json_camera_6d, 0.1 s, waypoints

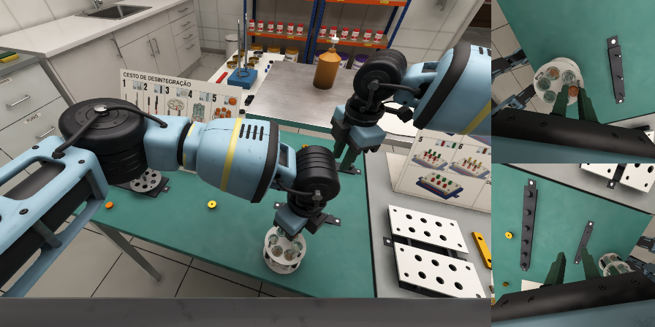R 232 -9 517, 1 68 73, 20 72 -67, 30. L 112 159 495, 1 68 73, 75 -49 44, 19. Base. Head 0 47. Camera 562, 0 -68 -73
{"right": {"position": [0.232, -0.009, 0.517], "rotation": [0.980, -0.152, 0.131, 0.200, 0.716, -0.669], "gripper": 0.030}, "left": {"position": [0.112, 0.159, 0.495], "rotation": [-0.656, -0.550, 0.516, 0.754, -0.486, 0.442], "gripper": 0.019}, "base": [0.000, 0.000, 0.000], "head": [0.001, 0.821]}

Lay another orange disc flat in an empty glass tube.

{"right": {"position": [0.232, -0.009, 0.517], "rotation": [0.980, -0.143, 0.140, 0.200, 0.719, -0.665], "gripper": 0.030}, "left": {"position": [0.113, 0.158, 0.494], "rotation": [-0.657, -0.550, 0.516, 0.754, -0.486, 0.442], "gripper": 0.030}, "base": [0.000, 0.000, 0.000], "head": [0.004, 0.820]}
